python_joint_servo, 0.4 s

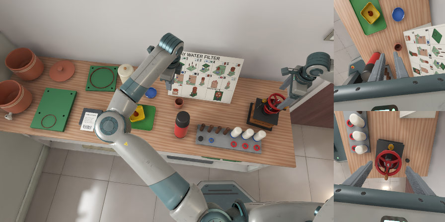R joints 93 37 -81 104 95 -100 -4, 592 -178 943, 0 0 -100, 95 -32 0, 99. L joints 101 50 -85 91 98 -103 -68, 632 356 1000, 0 0 -100, 94 -33 0, 25. Torso joints 601. Base. Camera 140 375 1827, 40 0 -92, -1 -100 0
right.servo_j([1.624, 0.644, -1.407, 1.812, 1.659, -1.751, -0.070])
right.gripper.move(0.099)
left.servo_j([1.771, 0.879, -1.487, 1.586, 1.704, -1.805, -1.183])
left.gripper.move(0.025)
torso.move(0.601)
base.move(0.000, 0.000, 0.000)

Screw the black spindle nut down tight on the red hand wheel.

right.servo_j([1.642, 0.625, -1.410, 1.512, 1.612, -1.773, -0.818])
right.gripper.move(0.036)
left.servo_j([1.773, 0.877, -1.486, 1.583, 1.705, -1.806, -1.184])
torso.move(0.600)
